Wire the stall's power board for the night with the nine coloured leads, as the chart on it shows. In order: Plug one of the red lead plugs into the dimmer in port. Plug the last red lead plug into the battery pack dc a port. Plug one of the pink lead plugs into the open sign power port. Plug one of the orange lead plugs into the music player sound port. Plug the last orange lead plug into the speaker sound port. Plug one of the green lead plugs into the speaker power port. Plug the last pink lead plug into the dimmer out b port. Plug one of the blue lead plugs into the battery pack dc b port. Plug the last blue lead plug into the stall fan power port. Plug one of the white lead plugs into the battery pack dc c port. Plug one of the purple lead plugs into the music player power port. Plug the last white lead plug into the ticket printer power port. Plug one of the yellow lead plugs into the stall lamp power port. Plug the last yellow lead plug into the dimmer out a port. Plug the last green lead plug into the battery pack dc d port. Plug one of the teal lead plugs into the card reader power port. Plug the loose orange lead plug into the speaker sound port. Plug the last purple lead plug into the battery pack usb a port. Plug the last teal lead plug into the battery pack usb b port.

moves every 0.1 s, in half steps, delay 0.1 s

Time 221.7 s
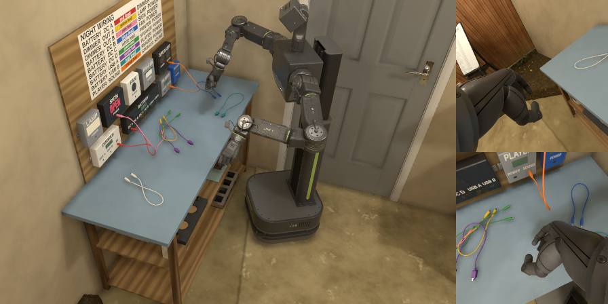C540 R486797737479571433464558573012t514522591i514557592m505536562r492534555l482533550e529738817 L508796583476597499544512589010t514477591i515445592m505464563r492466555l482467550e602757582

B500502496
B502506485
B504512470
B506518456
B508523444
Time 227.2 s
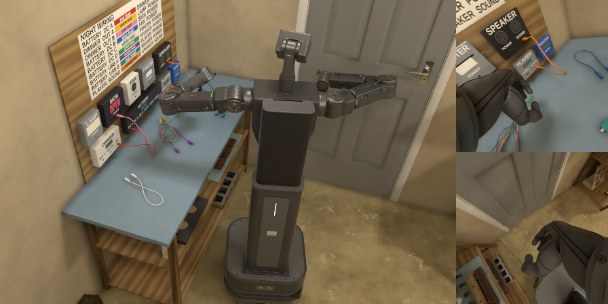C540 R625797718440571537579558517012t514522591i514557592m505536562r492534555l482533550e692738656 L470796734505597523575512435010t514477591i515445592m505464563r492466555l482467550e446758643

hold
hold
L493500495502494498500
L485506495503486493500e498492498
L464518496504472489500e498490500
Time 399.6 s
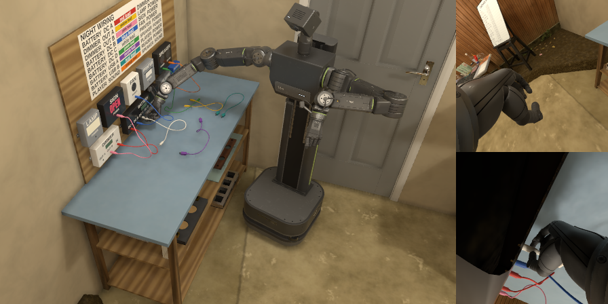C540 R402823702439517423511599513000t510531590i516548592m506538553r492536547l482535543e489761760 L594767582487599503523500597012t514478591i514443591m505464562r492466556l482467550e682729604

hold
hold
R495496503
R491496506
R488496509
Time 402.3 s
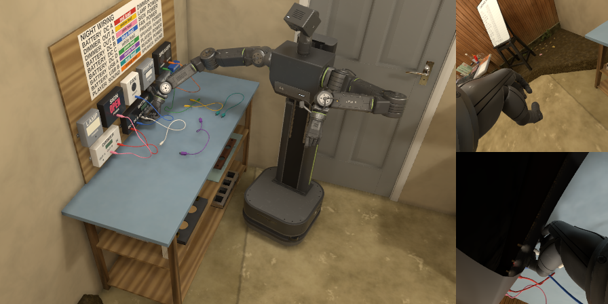C540 R401823703439517422511599513000t511531590i516548592m506538553r492536547l482535543e489761760 L594767582487599503523500597012t514478591i514443591m505464562r492466556l482467550e682729604

hold
Rt500498500i500502500
Rt501498500
R502498500t501494500i499506499m500500501r500499501l500500501
Rt502488501i499512498m500499504l501498502
Rt502489500i499512498m500498506r500498505l500499503
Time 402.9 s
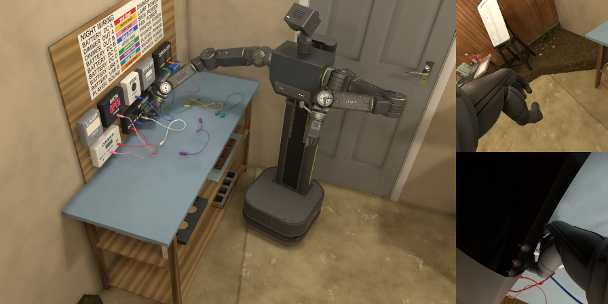C540 R401823703439517422510599513008t511525590i515553592m506538553r492535547l482535543e489761760 L594767582487599503523500597012t514478591i514443591m505464562r492466556l482467550e682729604

Rt502494500i499507499m500499506r500499504l501498504
Rm500500505l500499505
Rr500500502
Rm500500502
Rr500500502
Rl501500501
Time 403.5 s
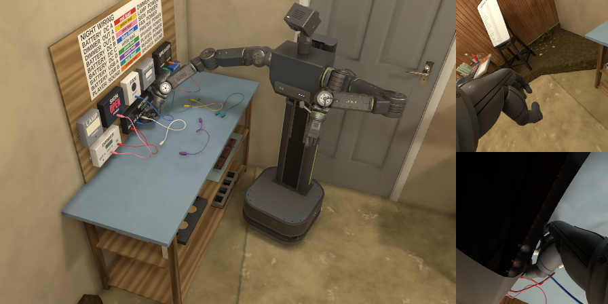C540 R401823703439517422510599513020t513517590i514562591m506537562r492534553l482532549e489761760 L594767582487599503523500597012t514478591i514443591m505464562r492466556l482467550e682729604

R506498501r500500502
R513496501
R521496501
R530496505r500500501
R540496513
R545498518
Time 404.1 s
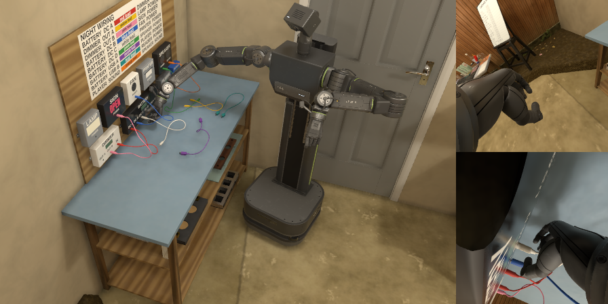C540 R404823703439517423510599513020t513517590i514562591m506536562r492534555l482532550e489759762 L594767582487599503523500597012t514478591i514443591m505464562r492466556l482467550e682729604

R537498516
Re503490512
R509498502e506512509
Re510526510
Re513532511
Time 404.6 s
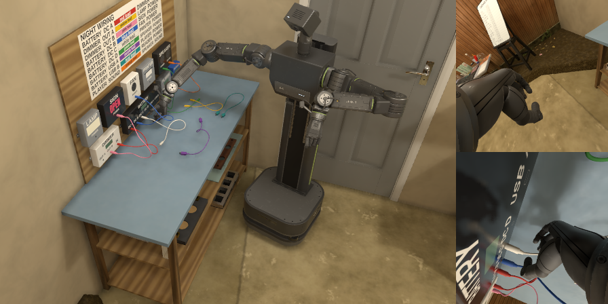C540 R410823705439517422511599513020t513517590i514562591m506536562r492534555l482532550e490753766 L594767582487599503523500597012t514478591i514443591m505464562r492466556l482467550e682729604

R508496506e516532517
R526494517500498500500t501505499i501496499r500500499l500501499e521512530
R546492522498496500500t501503500i500498500r500499500l500501500e529496545
R555486516495486505500t500503500i500497500r500500499e538508551
R552480503490474510500t501509497i501491497m500500498r500500499l500500499e545540545
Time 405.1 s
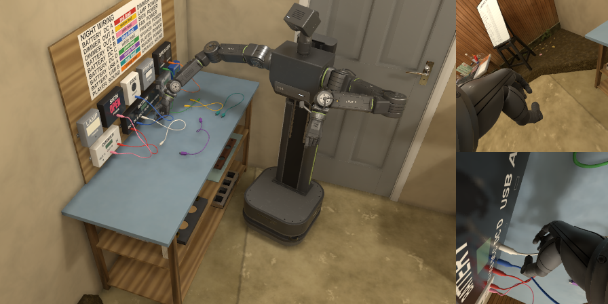C540 R414823707440517421511599513015t514520590i514560591m506536562r492534555l482533550e494756771 L594767582487599503523500597012t514478591i514443591m505464562r492466556l482467550e682729604

R537476481486458518500t500500501i500500501m500500501r500500501l500499500e547574524
R524478462481446525500t501506498i501493498m500500499r500500499l500500499e537598493
R518480445479438534500t500495502i499504502m500500502r500500501l500500501e523602466
R518480434478434540500
R523478429484436549500
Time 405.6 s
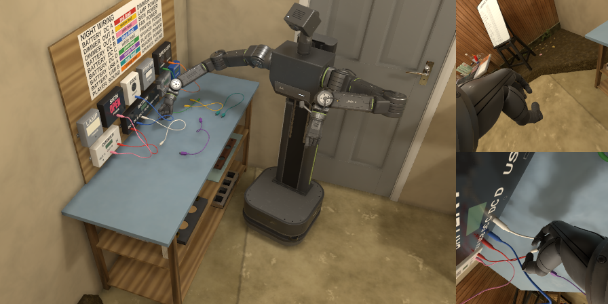C540 R421818700469500405492600503010t514523590i515555590m506536562r492534555l482533549e502770774 L594767583487599503523500597012t514478591i514443591m505464562r492466556l482467550e682729604

R526476426490438556500
R531472427497442560500
R533472429504444563500
R536470432513448565500
R539470436519452567500
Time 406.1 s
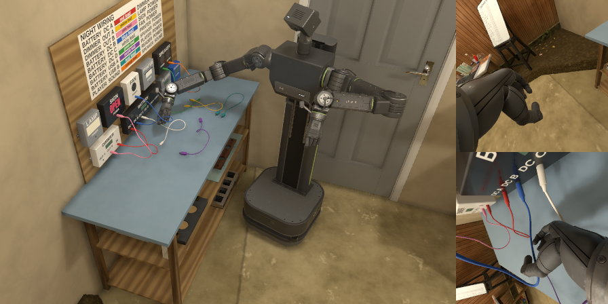C540 R428813685515494401455588488015t514520591i514559591m506536563r492534555l482533550e501781763 L594767582487599503523500597012t514478591i514443591m505464562r492466556l482467550e682729604

R542468439526454568500
R544470443532456567500
R547470446535458564500
R546470450539458563500
R547472454540458561500e465436500
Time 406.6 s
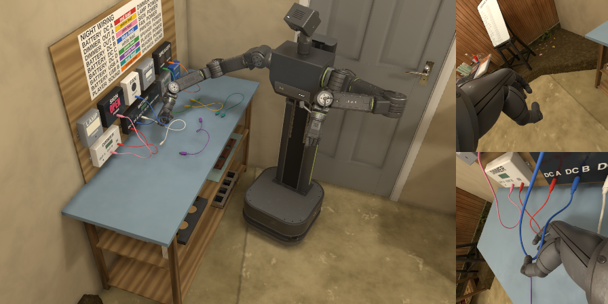C540 R437808672541529414423561484015t514520591i514559591m506536563r492534555l482533550e497777762 L594767582487599503523500597012t514478591i514443591m505464562r492466556l482467550e682729604

R544474459544458560500
R543478464544458558500
R542480468546458557500
R539482473546458557500
R535484475546456557500
